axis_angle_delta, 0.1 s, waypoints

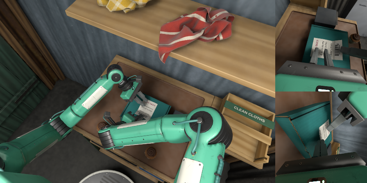R 525 25 108, 80 -23 -55, 57 2 82, 0. L 602 50 111, 3 -71 -71, -100 -5 0, 19. Base. Camera 266 -96 901, 42 22 -88, 50 -87 1

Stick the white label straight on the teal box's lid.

right position: 0.0 0.0 -0.1; rotation: 0.98 0.00 -0.20 0.1; gripper: 0.0
left position: 0.1 -1.8 -0.9; rotation: 0.07 -0.36 -0.93 0.8
base: 0.0 0.0 0.0
